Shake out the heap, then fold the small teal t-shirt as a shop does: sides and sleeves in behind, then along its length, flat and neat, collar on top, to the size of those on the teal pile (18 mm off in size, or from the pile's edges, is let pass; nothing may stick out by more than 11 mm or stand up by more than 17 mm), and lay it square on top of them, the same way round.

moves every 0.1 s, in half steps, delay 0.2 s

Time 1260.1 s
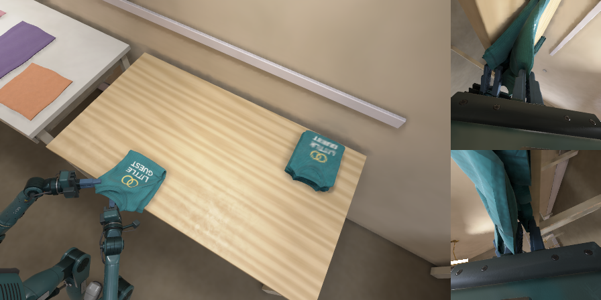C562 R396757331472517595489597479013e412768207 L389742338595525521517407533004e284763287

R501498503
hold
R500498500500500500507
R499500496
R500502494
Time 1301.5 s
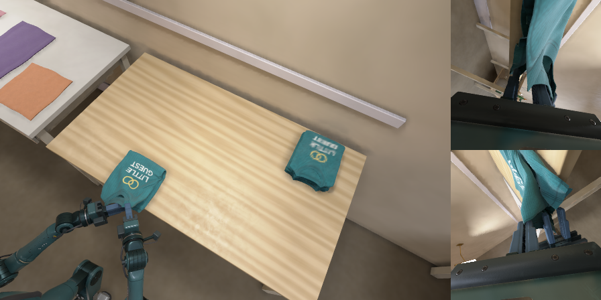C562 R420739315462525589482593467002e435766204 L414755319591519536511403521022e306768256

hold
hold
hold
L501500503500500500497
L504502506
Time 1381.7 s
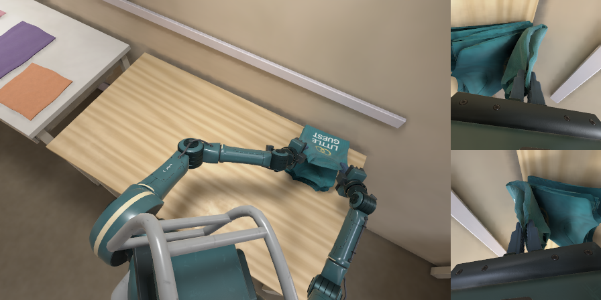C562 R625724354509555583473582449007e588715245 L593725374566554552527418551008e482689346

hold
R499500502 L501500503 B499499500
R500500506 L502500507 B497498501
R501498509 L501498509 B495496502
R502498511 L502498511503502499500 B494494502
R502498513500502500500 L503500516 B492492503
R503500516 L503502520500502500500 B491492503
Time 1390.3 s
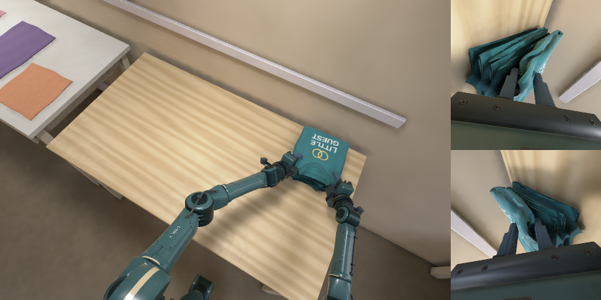C562 R623740350511548587477586456030e591708232 L590740370568546556523413544029e492692301

hold
hold
hold
hold
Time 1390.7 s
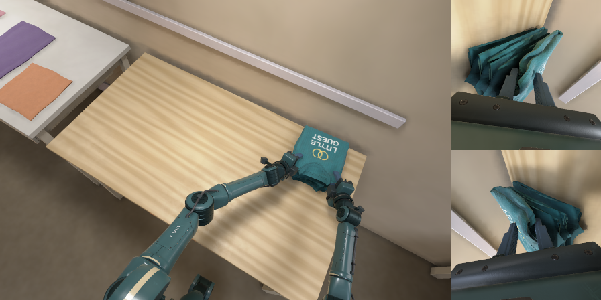C562 R623740350511548587477587456030e591708232 L590740370568547556523413544030e492692301

hold
R501500503
hold
R501502503
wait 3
R502498501500500500503 L501502503500498500503
R502494501 L502498501497500501500
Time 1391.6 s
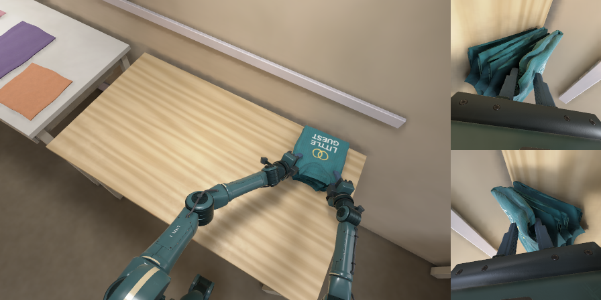C562 R623740350511548587477587456030e591707233 L590740370568547556523413544030e492692301

R502494501497500501500 L500494500497500501500
R500494500497500501503 L501494498497500501504
R498494495497500501500 L498494495497500501500
R495498490495500502500 L494496492496502501500
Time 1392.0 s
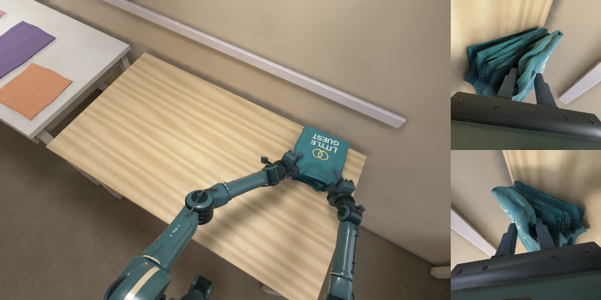C562 R623738350510549587476586455036e592707233 L591739370567548556524414546036e492691302

R495500490 L493498491496502501500
R495500490496500501500 L495498490495502502500
R493500489495500502500 L496500488
R495500490497500503504 L495498490496500501504
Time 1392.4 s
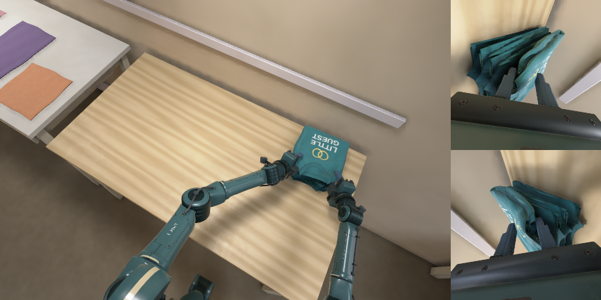C562 R623738349510551586475585453036e592708231 L590738368568550554525416548036e489691303

R494500492497498503500 L495500490496502501500
R494500492 L495502490496502501500
R495500490497498503500 L494500492496502501500
R495500490497498503500 L495500490496502501500
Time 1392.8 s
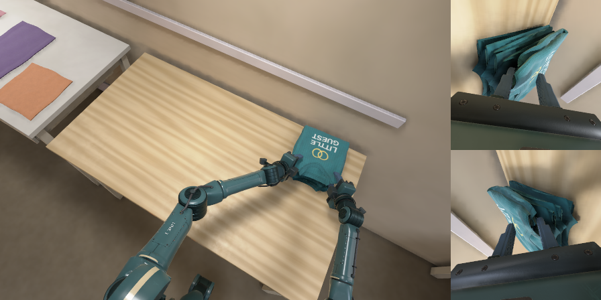C562 R621738346508554584474583450040e592710230 L588738366568553551526417550040e486691305

R494498492497498503500 L495500490497502501500
R494500492499498504500 L495500490496502501500
R496500492499498504500 L494500492496502501500
R497500490497498501505 L495500490496502501505
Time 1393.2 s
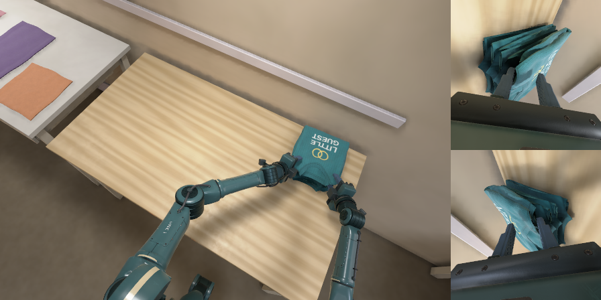C562 R620738344506556583473581448040e592711228 L587738364568555549527419552040e484690306

R495500490497498501500 L495500490
R494500487497498503500 L494500487497502501500
R494500487 L494502487496502501500
R493500489499498502500 L494498487
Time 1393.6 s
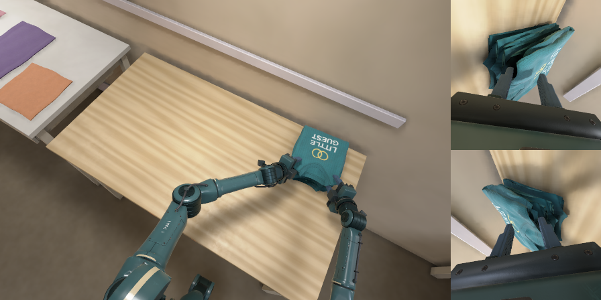C562 R619738342504557582472579446045e593712226 L586738362568556547528421554045e481691307

R493500489497498503500 L494498487497500501500
R494500487 L493500489497502501500
R493500483497498501500 L490500486
R493502478499498502500e495514483 L487500483496502499500
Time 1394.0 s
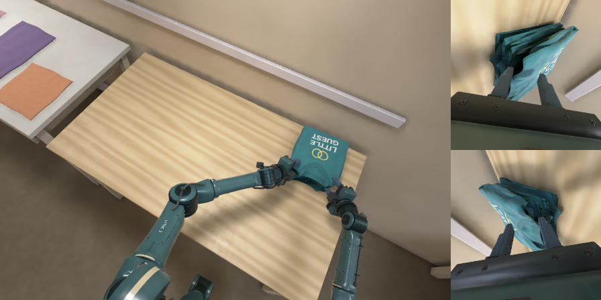C562 R618737339502559581471578444045e593713224 L585738359569557545529422556045e479691307

R493500478499498504500e495514483 L486500480
R492502480 L487500483497502501500
R498500489 L493500489
R499500496
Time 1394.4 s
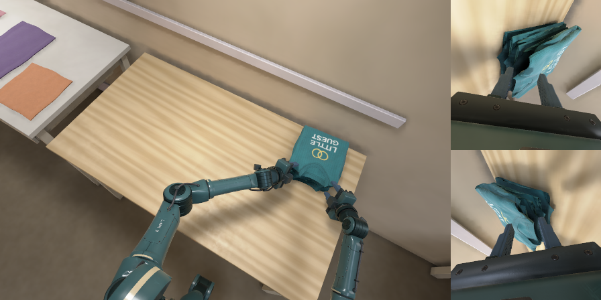C562 R616738335500559580470577443045e593716220 L582738355569558543530423557045e474692308

hold
hold
R501482496496502501525 L496482499497498503525
R505462493491504501500 L492464499494494506500
R505452493491504501500 L490456499493494508500
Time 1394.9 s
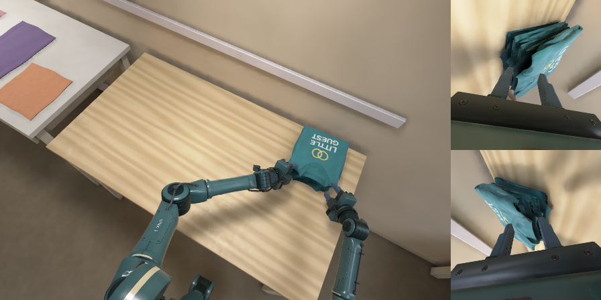C562 R616737334500560580470576443046e593716220 L582738355569559542530424557047e473691308

R505456491489504500500 L490458499495494509500
R505456491489504500500 L492456499495494509500e501466515
R505454493489504500540 L494456500494494511540
R509452505487504502500 L499454510492494512500
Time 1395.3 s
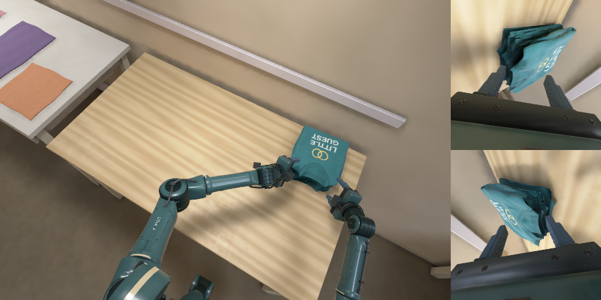C562 R617729332502565576468573439070e595714222 L580729354564564543531427561070e473688310

R515452518484506503500 L505454521491494514500
R517452525482506502500 L508452531490494516500
R517452525480504502500 L508452531490492518500
R517450523481504500500 L509450529490492518500
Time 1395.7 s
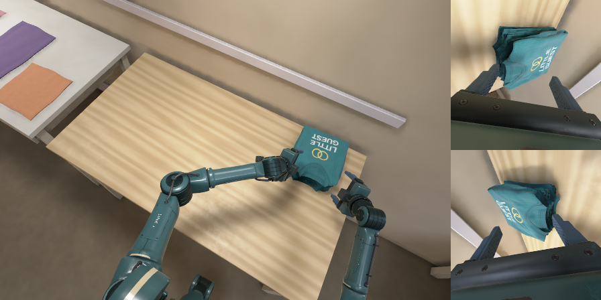C562 R620718334505573568464565433101e599704231 L580719357555572541535435567102e479677313

R518450521483506500500 L509450529490494516500
R517450523483506500500 L509450529490494516500
R515454522483504500500 L508454526490494516500
R510470514489502500500 L505470517
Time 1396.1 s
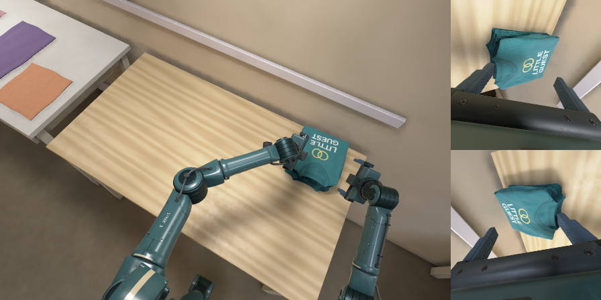C562 R624707339506582558461555426110e600687242 L581708364544582538539445574110e491667310

R503490503 L500490506499498504500
hold
hold
hold
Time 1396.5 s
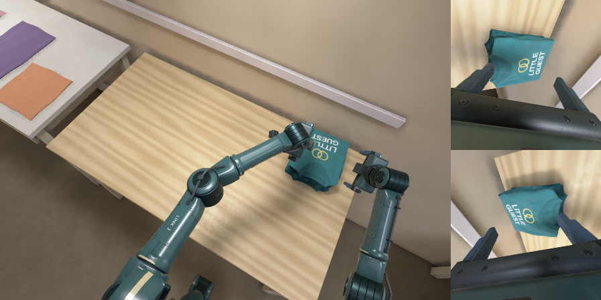C562 R625702341507585552460550423110e599680246 L582703367538586535540450577110e498662308

hold
hold
R501498498 L500502500
hold
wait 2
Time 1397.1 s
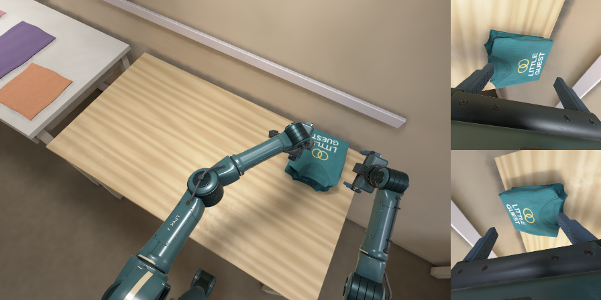C562 R625702341507585552460550423110e599680246 L582703367538585536540450577110e498663308

B501502500
B505509499
B511517497
L499502504 B516524496
B518528496
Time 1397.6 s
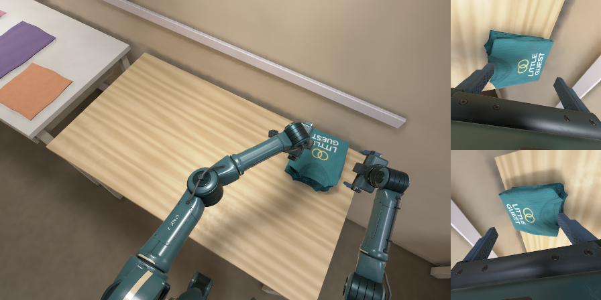C562 R625702343507585552460550423110e598680249 L581703368538585536540450577110e496663311

B517529496
B515526497
B512519498
B506509499
